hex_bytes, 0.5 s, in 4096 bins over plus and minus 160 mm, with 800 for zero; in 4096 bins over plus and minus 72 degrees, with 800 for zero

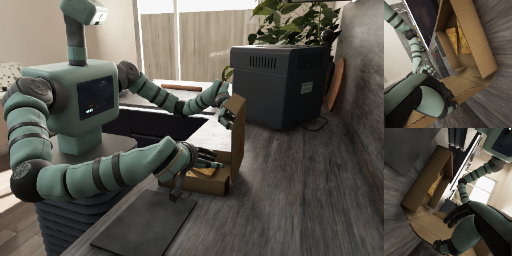R 57 315 611, 86 40 32, -35 0 94, 35, tips 12 16 104, 18 63 105, 3 63 105. L 156 315 861, 68 46 -57, 67 -7 74, 0, tips 15 -35 103, 18 -46 104, 4 -47 104. Base. Camera 456, 0 34 94, 100 1 0

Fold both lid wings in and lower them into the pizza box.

7A27768D87D17FA7D8929800800800800800800800800800800800800800800800FFF800800800800800800800800800800800800
